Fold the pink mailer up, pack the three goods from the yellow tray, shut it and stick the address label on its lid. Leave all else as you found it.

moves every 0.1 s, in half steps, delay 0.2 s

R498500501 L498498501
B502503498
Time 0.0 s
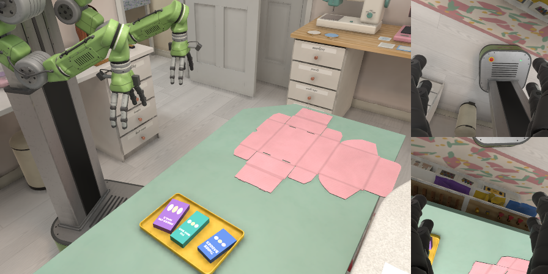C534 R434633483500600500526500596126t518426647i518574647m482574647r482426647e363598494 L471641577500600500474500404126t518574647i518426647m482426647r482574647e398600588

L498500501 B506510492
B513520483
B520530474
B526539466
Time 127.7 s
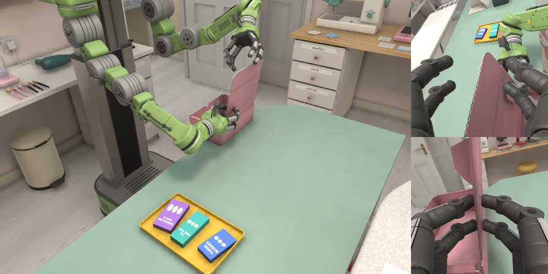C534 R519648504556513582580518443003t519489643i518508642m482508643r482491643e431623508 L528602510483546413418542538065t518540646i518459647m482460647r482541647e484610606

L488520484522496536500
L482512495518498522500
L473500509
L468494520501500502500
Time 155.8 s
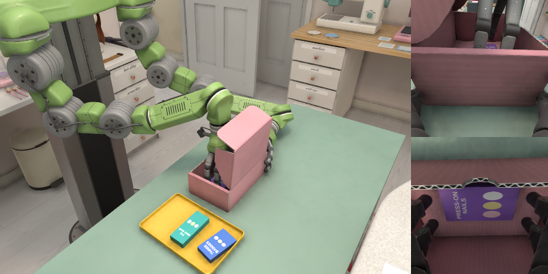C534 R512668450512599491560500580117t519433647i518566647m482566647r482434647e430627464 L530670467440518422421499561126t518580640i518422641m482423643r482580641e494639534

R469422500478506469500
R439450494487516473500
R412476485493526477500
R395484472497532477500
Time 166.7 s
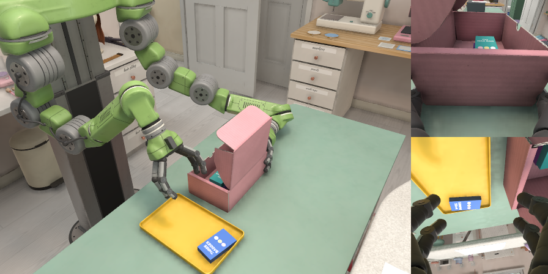C534 R484649412543586472569488571096t519443646i518556647m482555647r482444646e399638459 L529670467440518422421499561126t518580640i518423641m482423643r482580641e495639534

R555508426520506532500e609418419 Le502498499
R544510445518504531500e594424433
R534512461514504529500 Le502502499
R517508480507502519500
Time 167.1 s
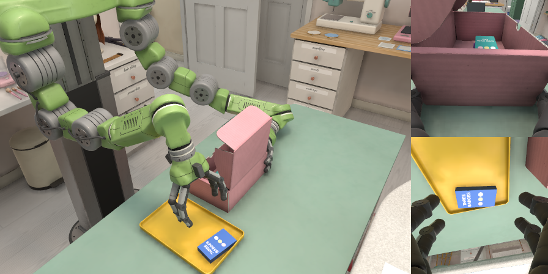C534 R496652394522596484575494566098t519443646i518557647m482557647r482443647e421621442 L529670467440518422421499561126t518580640i518423641m482423643r482580641e494639534

hold
R498498501500500500500
R498498501
hold
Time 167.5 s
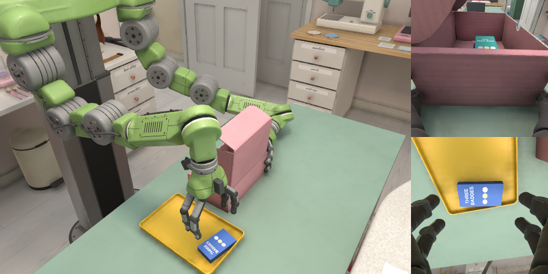C534 R500654388508599491576500565098t519443646i518557647m482557647r482443647e432612435 L530670467440518422421499561126t518580640i518423641m482423643r482580641e494639534

Rt500501500m500499500r500501500
R501520497i500499500
R505548491
R507570488
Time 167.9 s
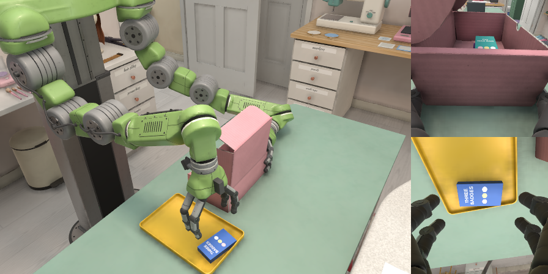C534 R500654388508599491576500565098t519443646i518557647m482557647r482443647e432611435 L529670467440518422421499561126t518580640i518423641m482423643r482580641e494639534

R507574488
R504570494
R499558498
R498538501
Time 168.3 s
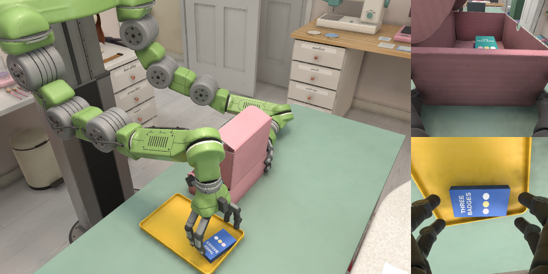C534 R502668386507599491576500565097t519444646i518556647m482556647r482444647e433617433 L529670467440518422421499561126t518580640i518423641m482423643r482580641e494639534

hold
hold
Rt500501500i500499500m500499500r500501500
Rt500507500i500495500m500495500r500505500
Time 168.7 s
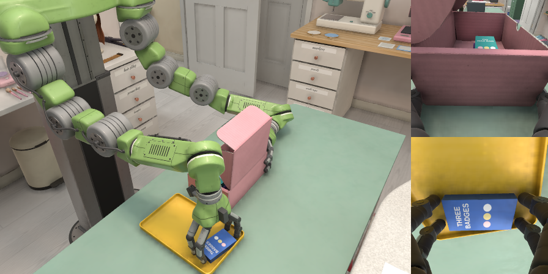C534 R502674386508599491576500565096t519444646i518556647m482556647r482444647e433621434 L529670467440518422421499561126t518580640i518423641m482423643r482580641e494639534

Rt500505500
Ri500495500m500495500r500505500
Rt500502500i500494500m500495500r500505500
Rm500499500r500501500
Rt500498500i500494500
Rt500503501i500491501m500491501r500509501
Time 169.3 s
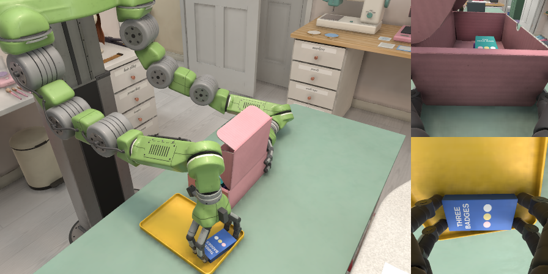C534 R502674386508599491576499565088t519449646i518553646m482552646r482449646e433621434 L529670467440518422421499561126t518580640i518423641m482423643r482580641e494639534

Rt500511501i500481501m500480500r500520500
Rt500519499i500471498m500471497r500530497
Rt500518499i500471498m500471497
Rr500529497
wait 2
Ri500473497r500528497
R496494500t500516499m500473497r500527497
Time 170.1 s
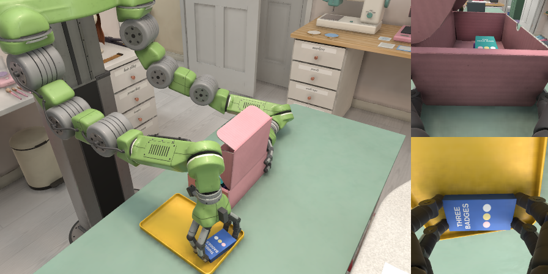C534 R502674386508599491576499565083t519451647i518550647m482549647r482451647e433621434 L529670467440518422421499561126t518580640i518423641m482423643r482580641e494639534

R496480500i500474498m500474498r500526498
R497456499
R498434501t500515499i500476498m500475498r500525498
R498442501t500514499m500476498
R498470501
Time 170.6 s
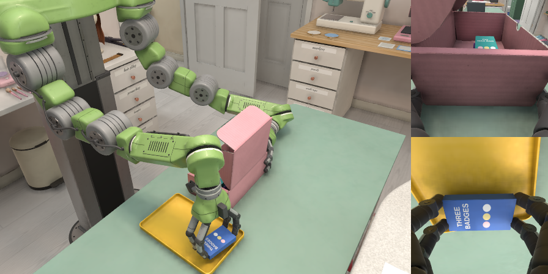C534 R502669386508599491576500565083t518450647i518549646m482549647r482450647e433619434 L529670467440518422421499561126t518580640i518423641m482423643r482580641e494639534

Rr500524498
Ri500477498
R496498502
R487490515499500498500
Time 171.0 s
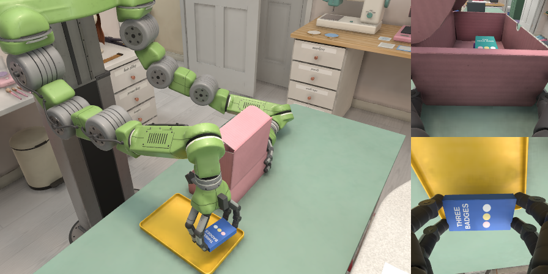C534 R502663386508599491576500565083t518450646i518549646m482549647r482450647e433615433 L529670467440518422421499561126t518580640i518423641m482423643r482580641e494639534

R477478536497498495500
R464470558497492490500
R455464576496488487500
R449462590493484486500
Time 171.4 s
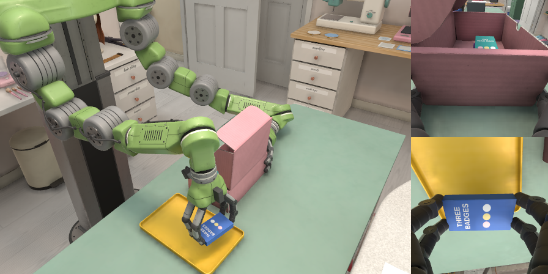C534 R500661390511599490576499565083t518450646i518549646m482549647r482450647e431617436 L530670467440518422421499561126t518580640i518423641m482423643r482580641e494639534

R445458596488482486500
R445460601488480488500
R449464604487482491500
R451476604488486495500
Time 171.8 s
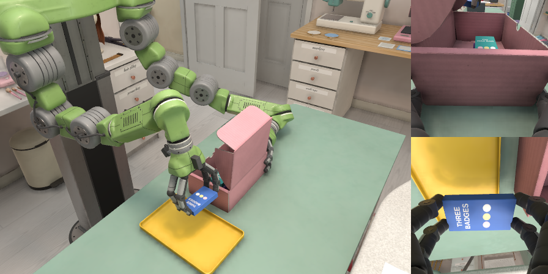C534 R490652408523596484568496574083t518450646i518549646m482549647r482450647e416625449 L529670467440518422421499561126t518580640i518423641m482423643r482580641e494639534

R455488607490488498500
R493498599
R545504591
R586506583
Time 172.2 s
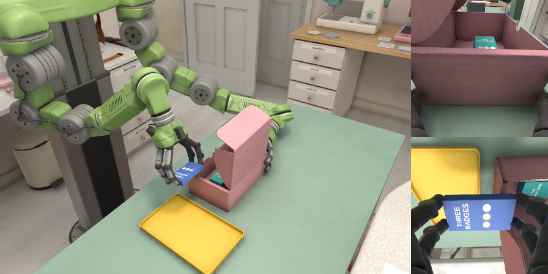C534 R481648429529593478560500580083t518450646i518549646m482549647r482450647e401630462 L529670468440518422421499561126t518580640i518423641m482423643r482580641e494639534

R599508578505498506500
R601516564511498513500
R600528549517500521500
R573546526520500522500
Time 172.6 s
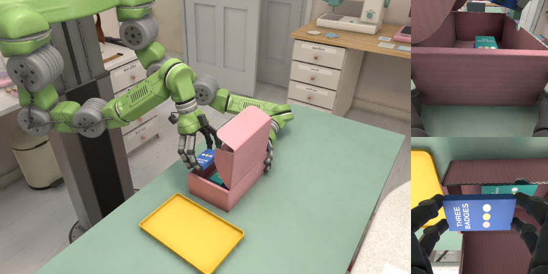C534 R495650444527594479560501580083t518450646i518549646m482549647r482450647e411627466 L529670467440518422421499561126t518580640i518423641m482423643r482580641e494639534

R538560510518498518500
R511564499512498510500
R501552497506500504500
R496532497
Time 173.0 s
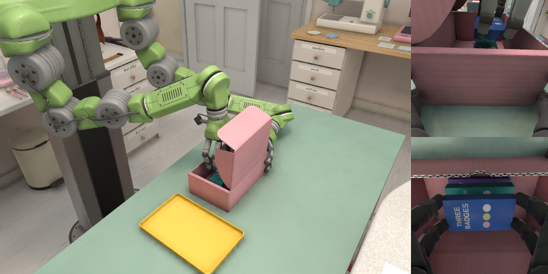C534 R510660451510599491559501580083t518450646i518549646m482549647r482450647e429618465 L530670467440518422421499561126t518580640i518423641m482423643r482580641e494639534

hold
hold
Rt500512500i500480499m500479499r500521499
Rt500505500i500491500m500491500r500510500
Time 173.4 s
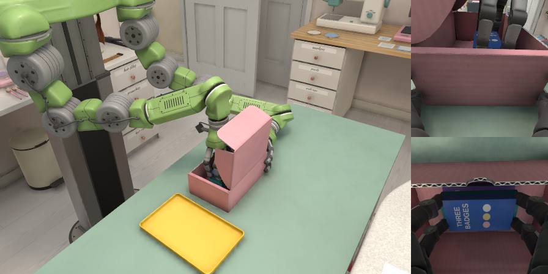C534 R510666451510599493560500580083t518450646i518549646m482549647r482450647e429621464 L530670468440518422421499561126t518580640i518423641m482423643r482580641e494639534

Rt500499500i500501500m500501500r500499500
hold
Rt500499500i500501500m500501500r500499500
R498500501t500499500i500501500m500501500r500499500
Rt500497500i500503500m500503500r500497500
Rt500496500i500505500m500505500r500496500
R497500499m500503500
Rt500499500i500502500r500499500
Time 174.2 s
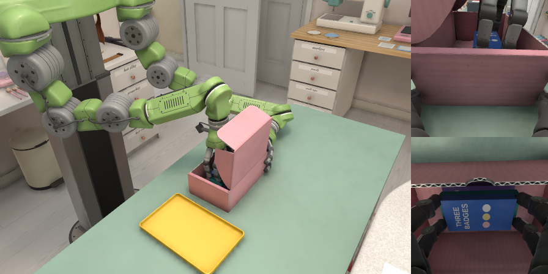C534 R511666451510599493560500580092t519446646i518553646m482553647r482446647e429621464 L530670468440518422421499561126t518580640i518423641m482423643r482580641e494639534

hold
Ri500499500
hold
R497488499
R497474499
R497454499495500494500 Lt501490504
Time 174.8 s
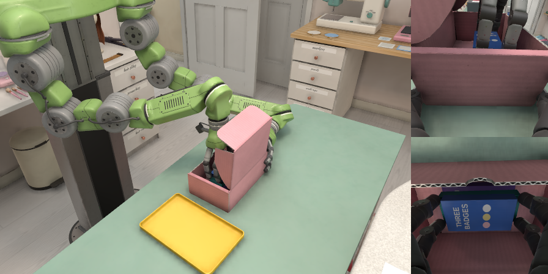C534 R511666450510599493560500580096t519444646i518556646m482555647r482444647e429621464 L530670468440518422421499561126t518580640i518423641m482423643r482580641e494639534

R495442498488500486500
R495452498491500487500
R496478500496500493500
hold
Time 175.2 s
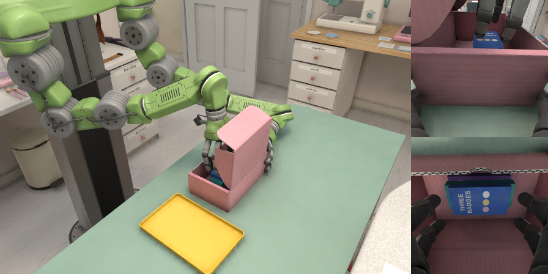C534 R510657450516598488560500580096t519444646i518556646m482555647r482444647e428620465 L530670468440518422421499561126t518580640i518423641m482423643r482580641e494639534

hold
R496474497485500483500t500501500i500498500m500499500r500501500
R492446497474500466500t500507500i500492500m500493500r500507500
R483432506474500466500t500512500i500487500m500488500r500512500
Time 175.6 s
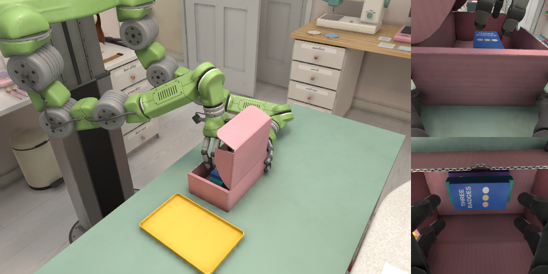C534 R510656450517598488560500580096t519444646i518556646m482555647r482444647e427620465 L529670468440518422421499561126t519580640i518423641m482423643r482580641e494639534

R477432516483502475500i500487500m500488500r500512500
R478428522487502482500t500507500i500487500m500488500r500512500e485510519 Le502498499
R483420524486502480500t500504500i500488500m500488500r500512500e494510519 Le502496499
R490414521485504478500t500504500i500489500m500488500r500512500e503506519 Le502496499
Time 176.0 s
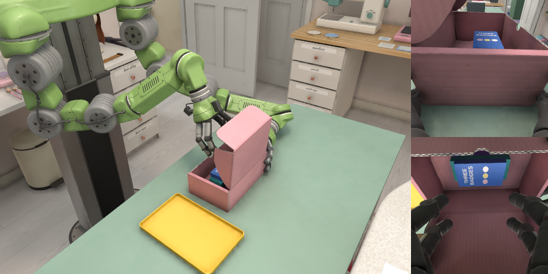C534 R508642451538588472560499580071t518456646i518542646m482544647r482456647e418625469 L529670468440518422421499561126t519580640i518423641m482423643r482580641e494639534

R497414517485504478500t500506500i500495500m500495500r500505500
R510416511486502480500t500510500i500496500m500495500r500505500
R524416504489502483500t500502500i500496500m500496500r500504500
R538422495496502493500t500507499i500486497m500486497r500514497
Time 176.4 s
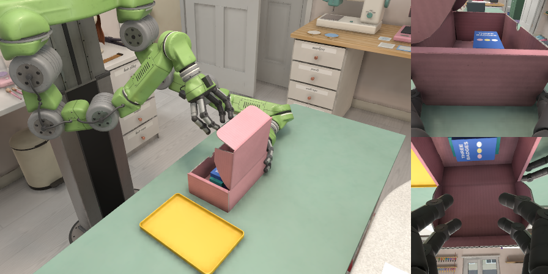C534 R507627455549580464561499579056t518460646i518532646m482533647r482467647e417626473 L529670468440518422421499561126t519580640i518423641m482423643r482580641e495639534

R547426488503500505500t500504500i500499500m500499500r500502500
R553432472512498519500t500506499i500496499m500495499r500506499
R549440455519496529500t500502500i500507501m500506501r500495501
R542456437522494531500i500505501
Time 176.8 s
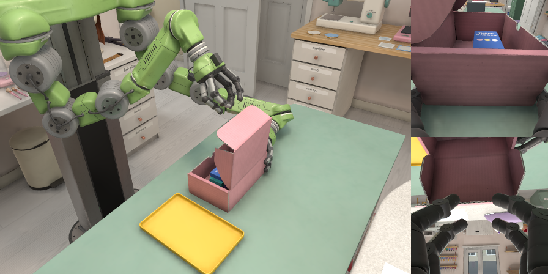C534 R516609454551577461562499579040t518469646i518525645m482526646r482474646e426616474 L529670468440518422421499561126t519580640i518423641m482423643r482580641e494639534

R532470433525498528500e559398439
R518484446534512510500 Le502502499
R508492467543526492500
R504502480549540482500
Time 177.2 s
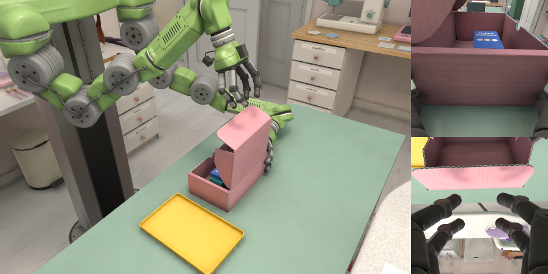C534 R525601443533591475561499579043t518471646i518530646m482530646r482471646e440592465 L530670467440518422421499561126t519580640i518423641m482423643r482580641e494638534

R505498484554546482500e492496457
R505502484556548486500e498504456
R507504483555548490500e501508457
R508504485555548495500e501508457
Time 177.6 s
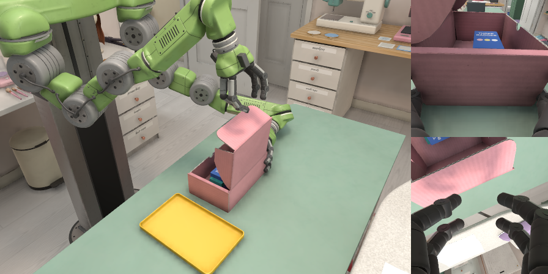C534 R527602439539592498579468553044t518471646i518530646m482530646r482471646e440587456 L529670468440518422421499561126t519580640i518423641m482423643r482580641e494639534

R506506486557548498500e500506460
R506508486559546502500e500508460
R505510487559546507500e502512459
R505510487558544509500e503512461
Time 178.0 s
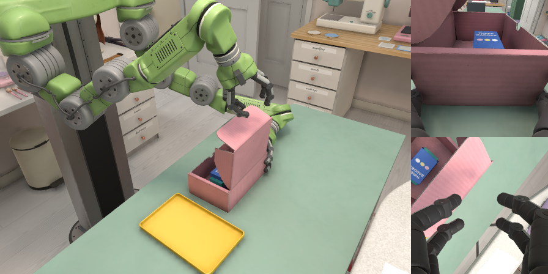C534 R529603437544588519589454507044t518471646i518530646m482530646r482471646e440588448 L529670467440518422421499561126t519580640i518423641m482423643r482580641e494639534

R505508487558544514500e502510463
R505508488559542515500e505512464
R505512488558540518500e505514464
R505512488558540523500e506514466
